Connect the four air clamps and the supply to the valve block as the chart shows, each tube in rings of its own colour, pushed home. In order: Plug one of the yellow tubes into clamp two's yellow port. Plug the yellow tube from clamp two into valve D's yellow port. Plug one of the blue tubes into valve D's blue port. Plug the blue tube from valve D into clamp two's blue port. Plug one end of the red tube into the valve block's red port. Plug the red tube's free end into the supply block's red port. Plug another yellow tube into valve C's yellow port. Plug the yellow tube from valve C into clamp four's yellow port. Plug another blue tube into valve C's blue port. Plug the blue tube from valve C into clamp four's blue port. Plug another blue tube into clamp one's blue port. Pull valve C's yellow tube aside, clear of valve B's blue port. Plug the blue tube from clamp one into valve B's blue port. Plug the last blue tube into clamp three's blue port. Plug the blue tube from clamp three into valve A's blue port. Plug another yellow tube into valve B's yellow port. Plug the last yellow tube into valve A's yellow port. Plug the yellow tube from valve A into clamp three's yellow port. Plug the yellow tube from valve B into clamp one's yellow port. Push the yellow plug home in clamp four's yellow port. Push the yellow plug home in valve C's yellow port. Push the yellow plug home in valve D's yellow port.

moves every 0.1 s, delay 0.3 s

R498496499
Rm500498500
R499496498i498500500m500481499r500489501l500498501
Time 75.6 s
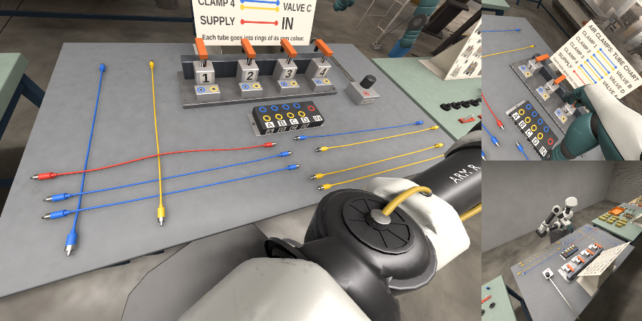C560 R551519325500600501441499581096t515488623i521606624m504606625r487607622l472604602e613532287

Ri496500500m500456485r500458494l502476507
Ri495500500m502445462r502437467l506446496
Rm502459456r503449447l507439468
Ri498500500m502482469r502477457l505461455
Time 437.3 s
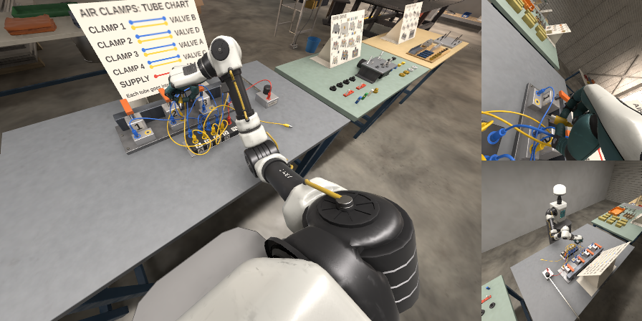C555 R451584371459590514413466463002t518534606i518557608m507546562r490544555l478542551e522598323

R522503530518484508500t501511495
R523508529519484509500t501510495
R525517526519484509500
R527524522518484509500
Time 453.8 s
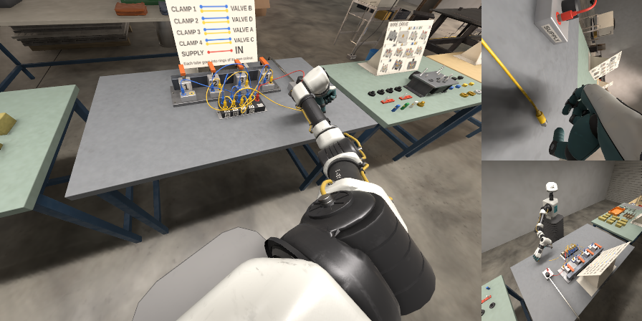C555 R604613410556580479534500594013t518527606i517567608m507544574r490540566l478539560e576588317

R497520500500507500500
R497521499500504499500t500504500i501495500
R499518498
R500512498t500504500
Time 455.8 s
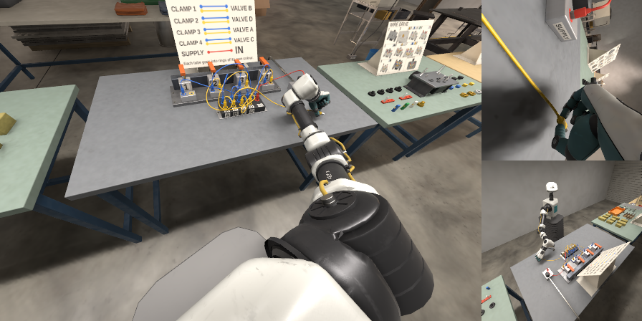C555 R600618408559577476542497591002t518534607i518557608m507544567r491540560l479539554e568593318

R448469480516491496500m500501498
R442468490520492505500r500501499l500501499
R442466497521493512500
R443464502521494517500
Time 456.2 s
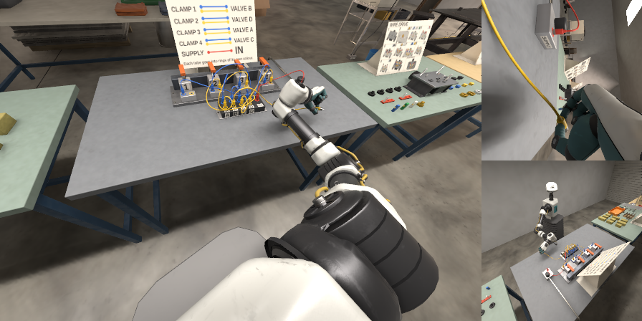C555 R588605398575566492530478593002t518534607i519557608m507544564r490540557l479540552e578596310

R447464505520495520500r500502499l500501500
R449465507519496521500
R450467508519497522500t501516490i503485490m500500499l500501499
R449471510517498524500t501511493i502489493r499501499
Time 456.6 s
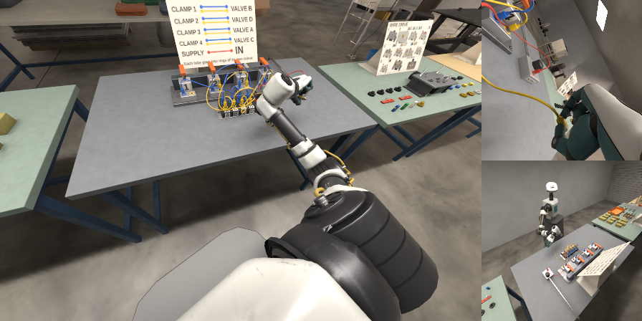C555 R564592398561576520527456586003t518534607i519557608m507545563r490541557l478541551e571602310

R447476512515498525500t501510494i502490494
R444483514513497525500t501512493i503488493
R441491516511497524500t501514492i503487491
R440498517508497523500t501515491i500485490
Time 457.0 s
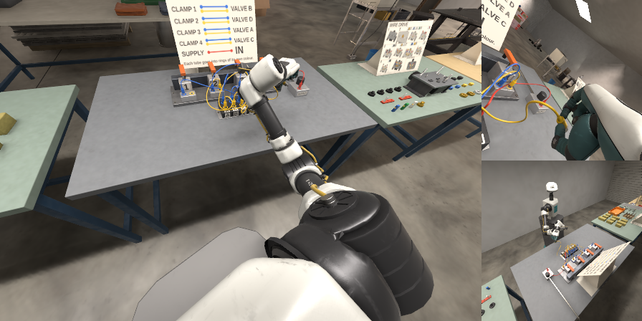C555 R542579404533584542541447574003t518534607i518557608m507545562r490543555l478542550e552606315

R440502517505497521500t503516491i498485489
R439506516504497520500t504518490i504482487l500500501
R440509516504497519500
R440512516503497518500t503519489
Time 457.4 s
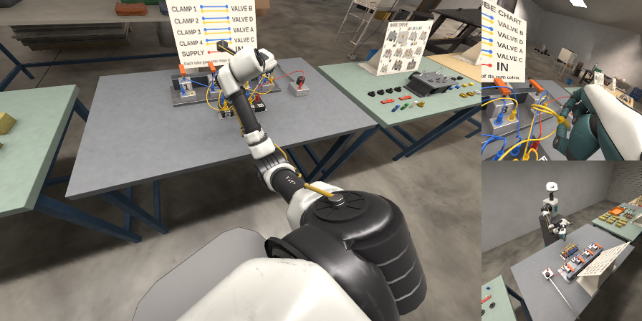C555 R516577411502584555555454569002t517534606i518558608m507545562r489543555l478542550e530606317

R440513515503497518500
R440514515503497518500
R441517515502497518500
R444519514502497518500
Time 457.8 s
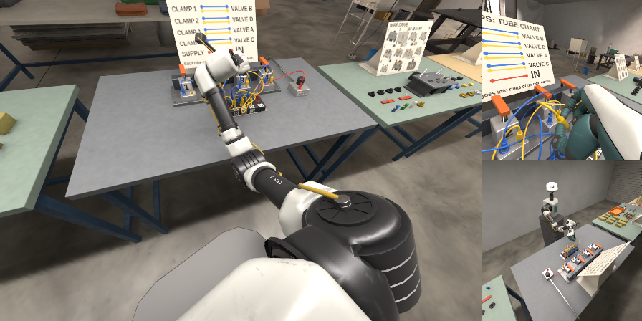C555 R490581419478579557563467570002t518534606i518557608m507545562r489543555l477542551e512603316

R447521513502497519500
R454523510501497517500
R460524507500498516500
R470524504500498513500
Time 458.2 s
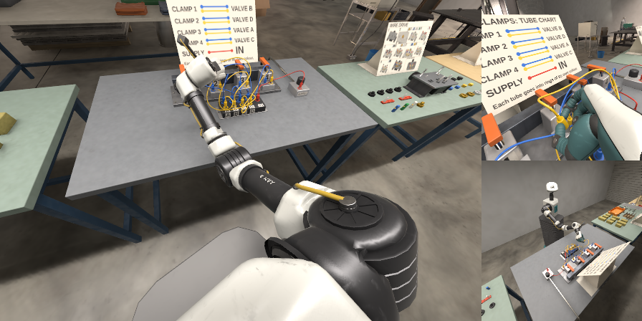C555 R465589425456569558567482572002t518534606i518557608m507545562r489543555l477542551e501598314

R477522502500498510500
R487520501500499507500
R493516500500500504500t502517490i504483489l501500500
R498510499500500502500t501512493i503487492l501500499
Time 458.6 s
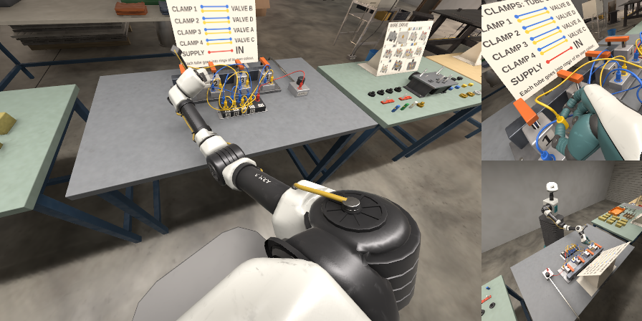C555 R448598428441558556567496574002t518534606i518557608m507545562r489543555l477542551e495595313

Rt500510495i502490495
hold
hold
Rl500500501
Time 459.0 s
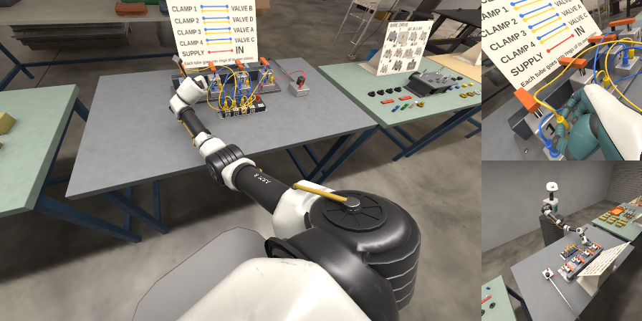C555 R445605429437555556566500575002t518534606i518557608m507545562r489543555l478542550e495595313

hold
hold
hold
R499499501501499499500
R498501503503499499500
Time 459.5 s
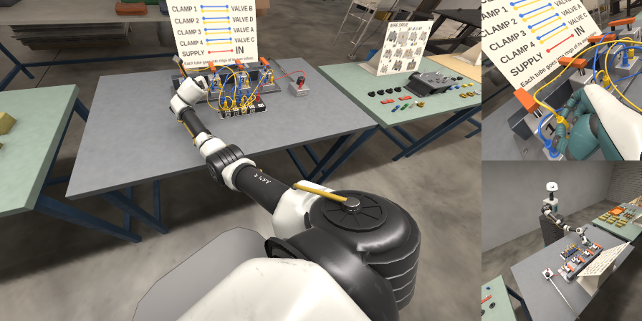C555 R445605429437555556566500575002t517534606i519557608m507545562r489543555l477542551e495595313

R498504502
R499505499
R500504498
R501504497
R502504497
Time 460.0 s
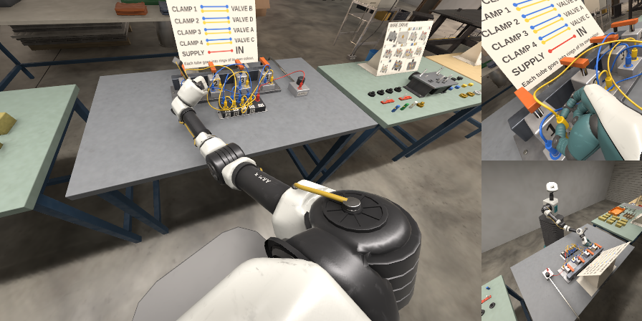C555 R444606430437554556566497575002t517534606i519557608m507545562r489543555l477542551e495594313

R503504497
R502506497t501512494i502488493
R502509497t501514493i503486492
R501511497t501516491i503484490
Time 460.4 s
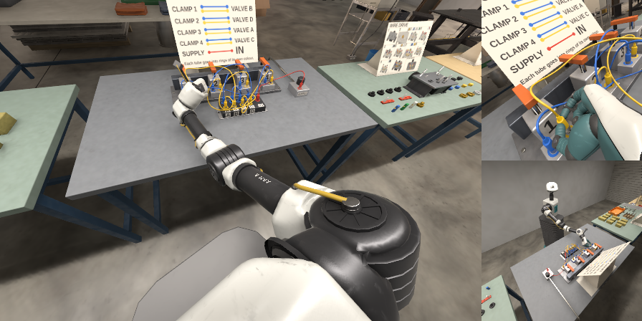C555 R445608430437554557566497575002t518534606i519557608m507545562r489543555l477542551e495595313

R501511497t501518490i504483489
R500510498t500519489i504481488
Rt500520488i504480487
R500507498
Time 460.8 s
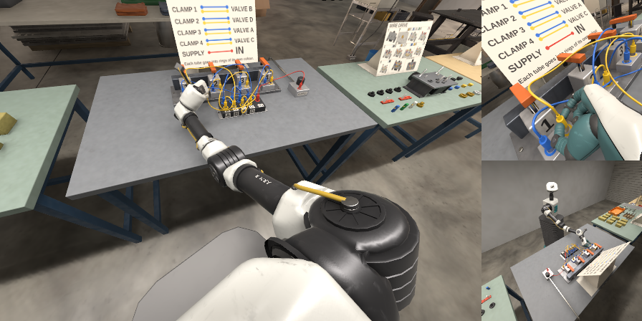C555 R445609430437553557566497575002t520534606i518557608m507545562r489543555l477542551e496596313

hold
hold
R500503498
R500500498
